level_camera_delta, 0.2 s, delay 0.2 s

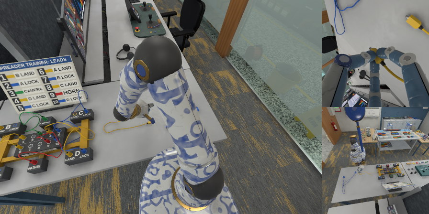R -72 657 466, 30 74 61, -88 46 -13, 6, tips 0 -7 145, 12 4 146, -12 5 145. Base. Camera 1585, 0 81 58, 100 0 0

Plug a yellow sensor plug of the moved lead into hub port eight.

R481475494510524523494t500504498i482497490m517497491 B500500500
